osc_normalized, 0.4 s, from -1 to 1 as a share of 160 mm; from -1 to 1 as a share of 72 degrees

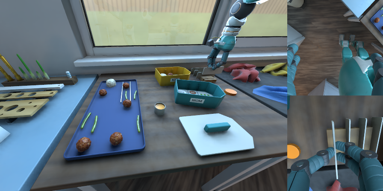R 255 -694 90, 5 -3 -100, 77 -63 6, 0, tips 0 -8 145, 12 7 146, -12 7 146. L 298 239 424, 0 0 -100, 0 -100 0, 126, tips 0 75 145, 12 -74 147, -12 -74 147. Base. Head -46 36. Camera 169 -63 265, 57 -58 -58, -72 -70 0

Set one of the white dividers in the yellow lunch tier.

[0.063, 0.052, 0.100, 0.000, 0.000, 0.083, 1.00, 0.000, 0.000, 0.000, 0.000, 0.000, 0.000, 0.000, 0.000, 0.000, 0.000, 0.000, 0.000, 0.000, 0.000, 0.000, -1.00, 0.000, 0.000, 0.000, 0.000, 0.000, 0.000, 0.000, 0.000, 0.000, 0.000, 0.000, 0.000, 0.000, 0.000]
